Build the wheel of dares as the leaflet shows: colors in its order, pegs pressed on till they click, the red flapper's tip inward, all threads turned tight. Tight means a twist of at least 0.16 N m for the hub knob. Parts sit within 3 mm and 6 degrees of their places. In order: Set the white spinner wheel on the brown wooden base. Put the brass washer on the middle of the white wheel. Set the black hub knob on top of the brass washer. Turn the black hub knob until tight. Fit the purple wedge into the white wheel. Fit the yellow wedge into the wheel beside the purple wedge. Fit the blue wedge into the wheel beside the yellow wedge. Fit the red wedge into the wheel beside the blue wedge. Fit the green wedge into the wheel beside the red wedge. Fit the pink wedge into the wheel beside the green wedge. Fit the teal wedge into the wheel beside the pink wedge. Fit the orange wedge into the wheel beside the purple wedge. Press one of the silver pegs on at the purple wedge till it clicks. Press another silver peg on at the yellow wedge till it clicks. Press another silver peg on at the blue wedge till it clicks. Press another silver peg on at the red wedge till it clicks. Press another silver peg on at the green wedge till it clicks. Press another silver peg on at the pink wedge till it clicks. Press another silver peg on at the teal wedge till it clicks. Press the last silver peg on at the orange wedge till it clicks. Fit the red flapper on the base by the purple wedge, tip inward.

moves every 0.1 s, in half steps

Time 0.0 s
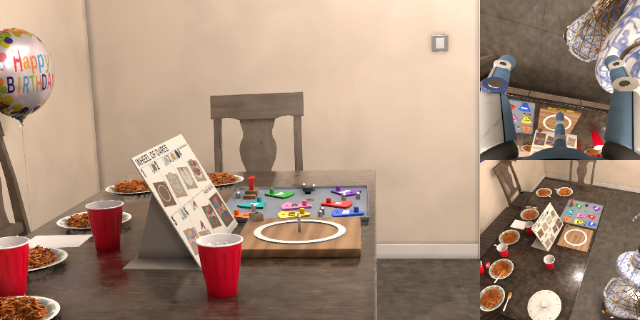C510 R679563737500600500455500411142t500418647i571541647m429541647e699487659

hold
R500494500t500506500i495497500m505497500
R500484500t500512500i490494500m510494500
R500484500t500511500i490494500m510494500
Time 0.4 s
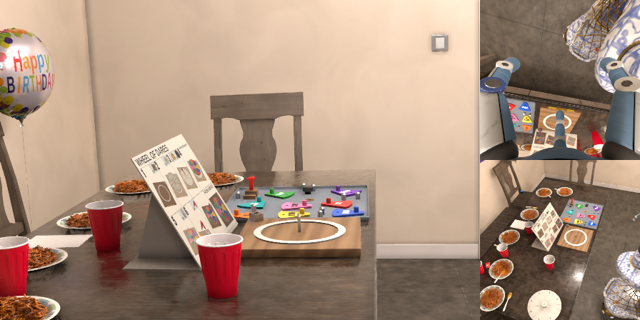C510 R679561737500600500455500411129t500427647i563536647m437536647e699487659

R500492500t500509499i491495499m509495499
Rt500506500i491495500m509495500
Rt500505500i490495500m510495500
Rt500506500i490494500m510494500
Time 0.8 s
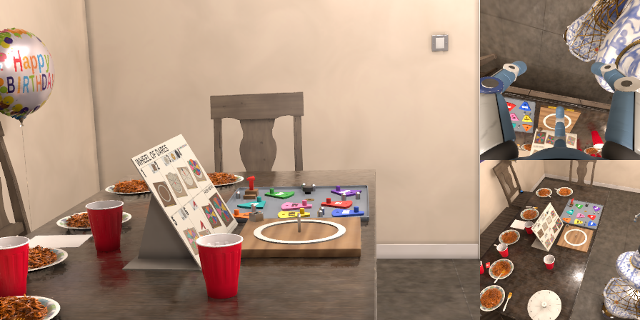C510 R679560737500600500455500411109t500435647i553531647m447531647e699487658

Rt500507500i490494500m510494500
R500498500t500508500i490494500m510494500
R500486500t500508500i490494500m510494500e500488500
R500470500t500508500i490494500m510494500e500470500
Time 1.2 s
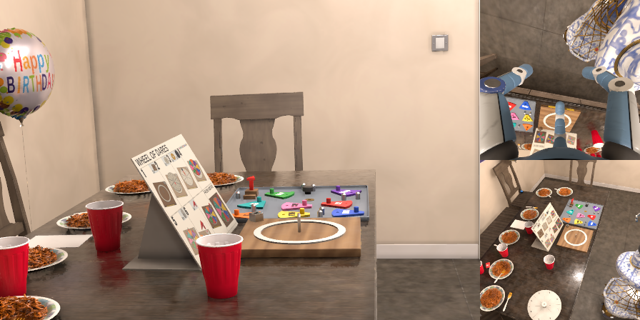C510 R679558737500600500455500411081t500445647i540523647m460523647e699486658

R500456500t500508500i490494500m510494500e500458500
R500450500t500508500i495497500m505497500e500456500
R500450500t500511500i496498500m504498500e501458498
R500458500t500512500e500458500
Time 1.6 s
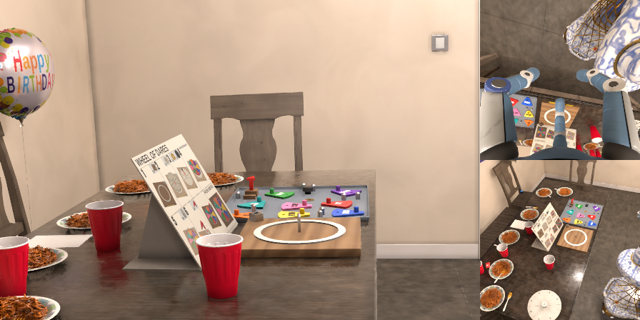C510 R679548737500600500455500411062t500457647i533519647m467519647e699477658

R500470500t500505499i491495498m509495498e499458502
Rt500501500i499499500m501499500
Rt500502500
Rt500503500
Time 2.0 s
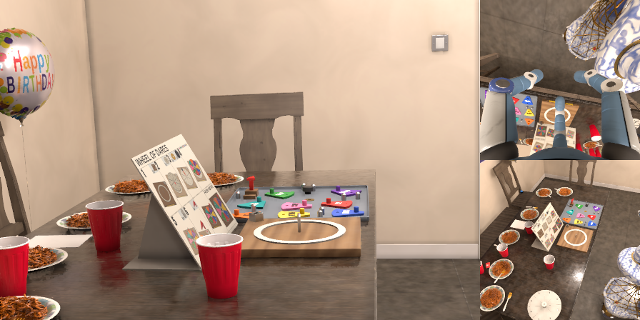C510 R679545737500600500455500411055t500462647i530517647m470517647e699472659

hold
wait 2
R495498502501502498500
R482494505502506496500
R466490511503510495500
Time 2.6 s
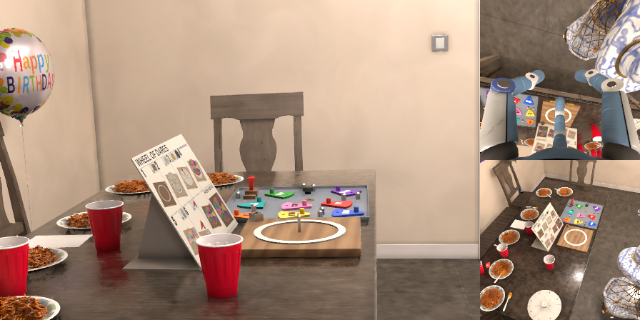C510 R677545737502600501453501412055t500464646i531518647m469518647e698472659

R449488514505516494500
R431486517507520490500
R414484515509524489500e456492524
R393484512513528491500e451492526
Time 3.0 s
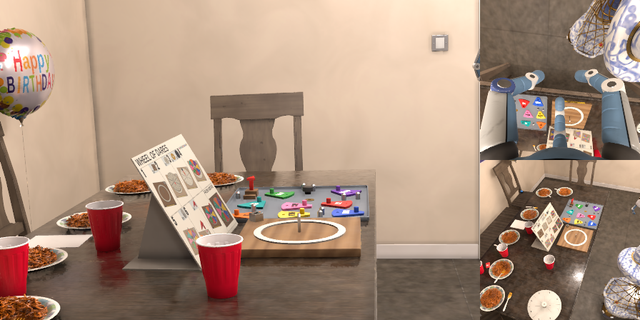C510 R664542741509599505441509419055t500464646i531518647m469518647e689470663

R375488504515530491500
R358494492517532492500
R342502476518536495500
R332512458520536500500
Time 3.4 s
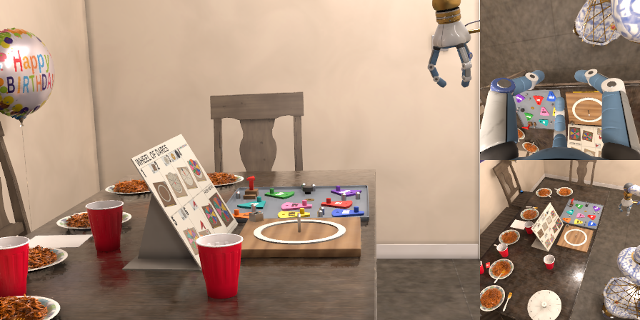C510 R634540740518597513425522438055t500464646i531518647m469518647e673469668

R326524438521536503500
R325534417520538505500
R327546394516538508500
R332556372514536513500e404530489
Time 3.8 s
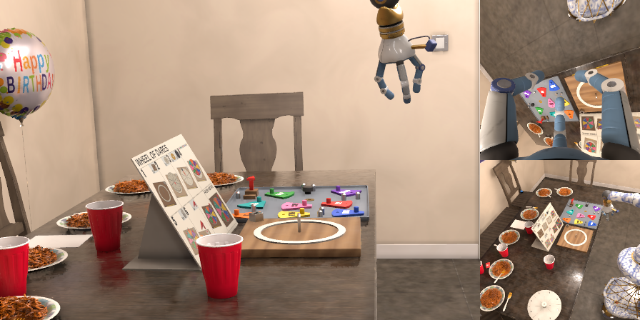C510 R597547724522595522411528464055t500464646i531518647m469518647e652473669

R336564350511534518500e407536481
R335574323505534522500e401546470
R333582293499530526500
R344586274492528527500
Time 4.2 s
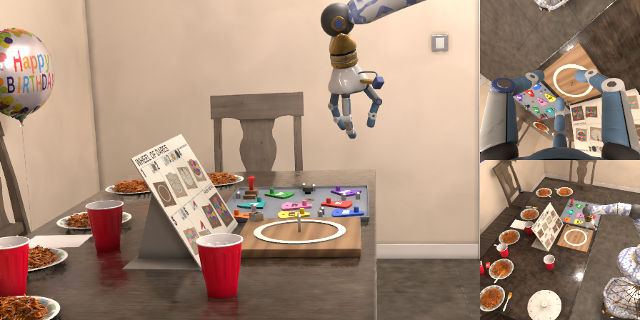C510 R560563687514596523402517489055t500464646i531518647m469518647e630483662

R373586265486526526500
R405584267483524523500
R436578281481522518500
R463570307481520513500
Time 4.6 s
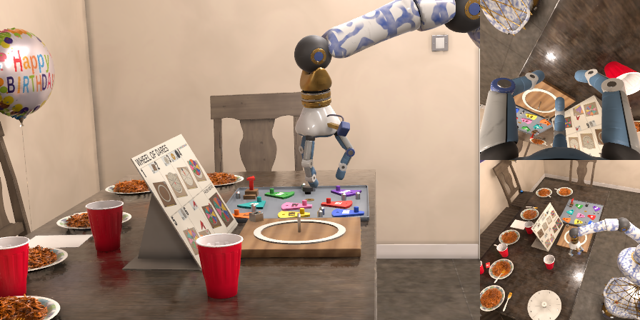C510 R538581639504599512400503507055t500464646i531518647m469518647e614500646

R481560335482518510500
R493548367484516506500
R500534403487512505500e490528473
R503522442492506503500e495516487
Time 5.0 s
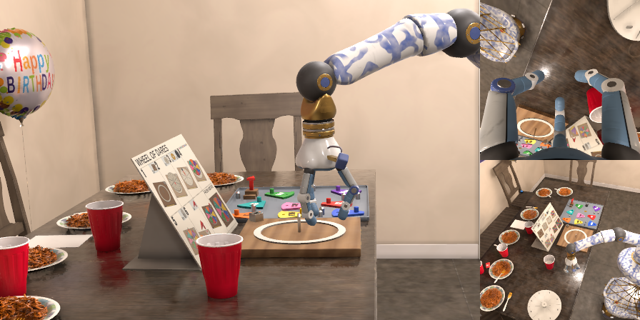C510 R535592609501600502402501519055t500464646i531518647m469518647e609510635

R501508474495502502500
R499502493
hold
hold
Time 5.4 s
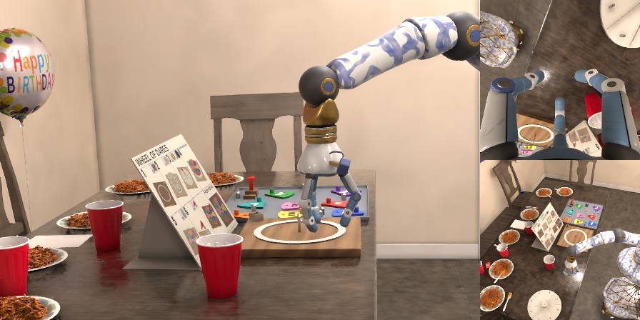C510 R535593606500600500402500520055t500464646i531518647m469518647e609511634

hold
B502501502
B507505506
B514510511
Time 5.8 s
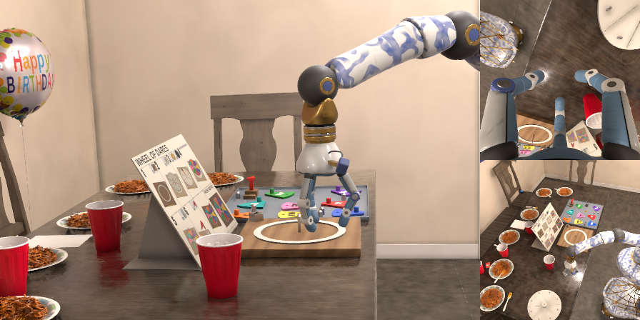C510 R533593604500600500402500519055t500464646i531518647m469518647e608511634

B521515517
B528520522
B533524527
B537527531
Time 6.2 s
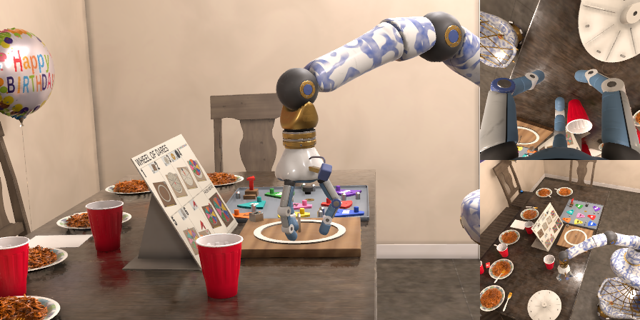C510 R522593590500600500401500512055t500464646i531518647m469518647e596511626

B540530534
B542532535
B543532535
B542531534
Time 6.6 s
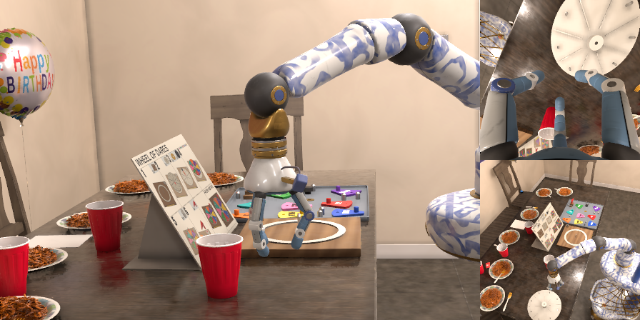C510 R508594568500600500400500501055t500464646i531518647m469518647e578511612

R502498501 B540530533
B538528531
B533524527
B528520523
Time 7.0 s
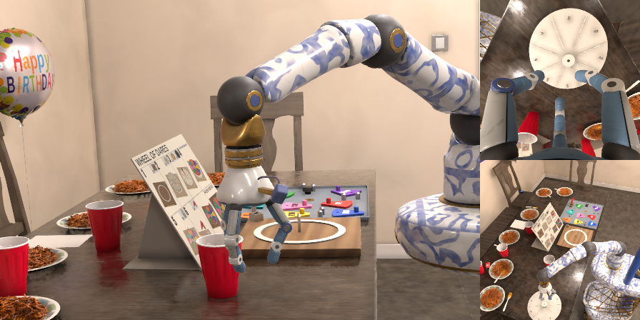C510 R498593549500600500400500493055t500464646i531518647m469518647e562511598

B522515518
B515511512
B507505505
hold
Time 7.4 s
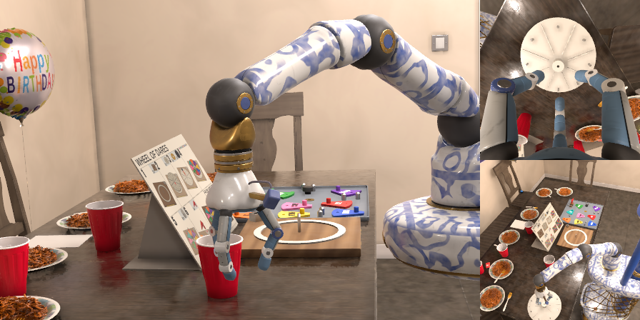C510 R494593542500600500401500490055t500464646i531518647m469518647e557511592

hold
hold
hold
hold
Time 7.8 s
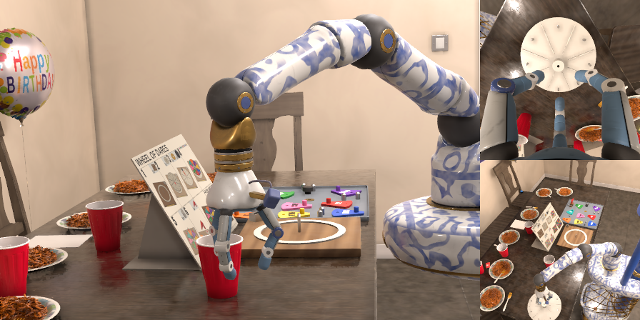C510 R494593543500600500401500490055t500464646i531518647m469518647e557511592

R499522502
R498548504
R497570503
R497580505
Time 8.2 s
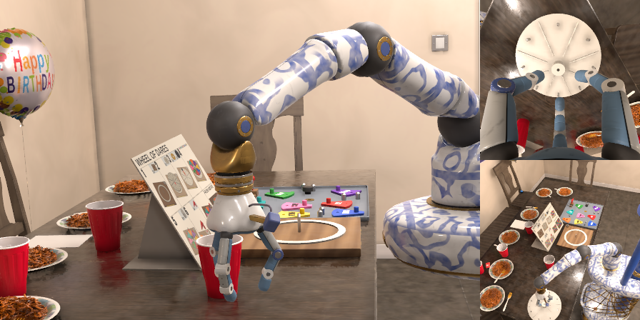C510 R494605543500600500401500490055t500464646i531518647m469518647e555514591

R497582505
R498572504
R499556502
R499540502
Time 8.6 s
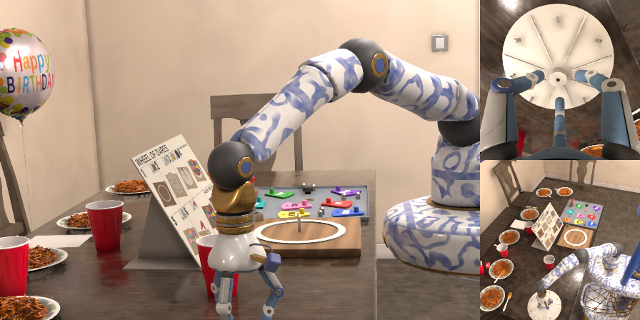C510 R494618544500600500401500490055t500464646i531518647m469518647e552521590

R499522502
hold
hold
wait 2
R497508507t500501500i499500500m501500500
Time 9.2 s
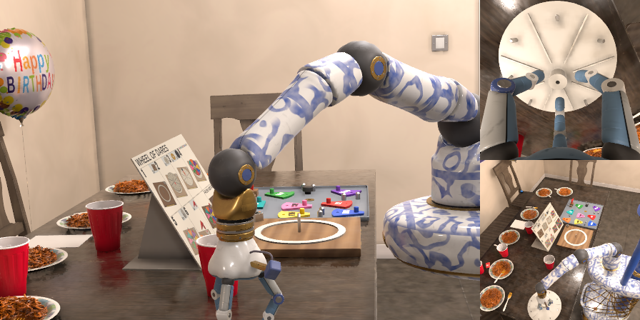C510 R494621544500600500401500490055t500464646i531518647m469518647e552522589

R495516515
R494520517499500502500
R496520514
R498522508
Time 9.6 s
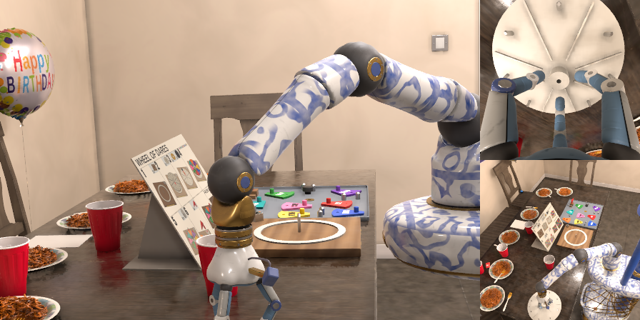C510 R493624547499600499401499490054t500464646i530518647m470518647e551523590

R499524502
R500522500
R500520500
R500516500
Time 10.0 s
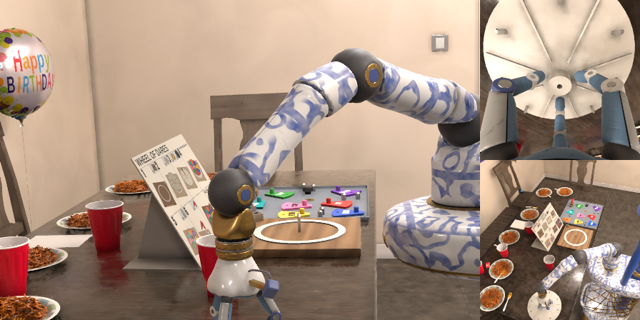C510 R493629547499600500401499490054t500464646i530518647m470518647e550526590

R500510500
R500504500
hold
R500500500t500502500i497498500m503498500
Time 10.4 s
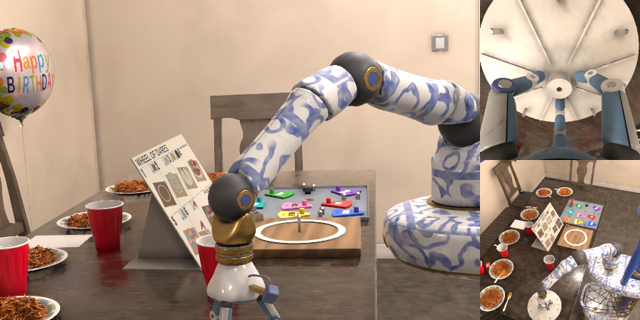C510 R492631547499600500401499490054t500464646i530518647m470518647e550527590

Rt500508500i492495500m508495500
Rt500511500i490494500m510494500
Rt500510500i495497500m505497500
Rt500504500i496498499m501499499
